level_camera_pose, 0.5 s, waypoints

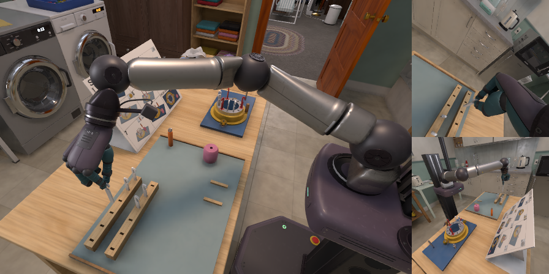R -201 427 298, -1 100 0, -36 0 -93, 0, tips 14 37 124, 17 51 125, 6 45 64, -10 41 57, -22 42 51. Base. Camera 624, 5 67 74, 100 -7 0
R450607325499600500464500407000t500500500i500500500m500500500r500500500l500500500 B500500500

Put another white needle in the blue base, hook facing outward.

R474590356499600498450498413000t503511497i501496498r500503498l500500499
